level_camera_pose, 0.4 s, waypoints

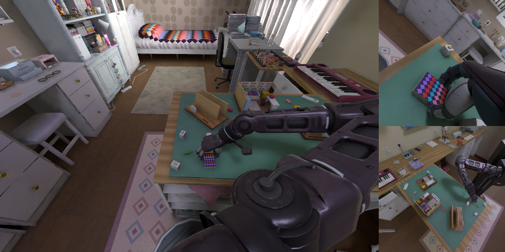R 76 449 261, 0 100 -1, -100 0 -4, 39, tips 13 13 104, 20 65 105, 6 65 105, -8 34 54, -18 33 48. Base. Head -38 46. Camera 472, 0 72 69, 100 0 0
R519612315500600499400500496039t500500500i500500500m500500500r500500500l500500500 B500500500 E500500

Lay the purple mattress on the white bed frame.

R519608315500600499400500496024t501513498i499493499m499493499r500500497l501500498
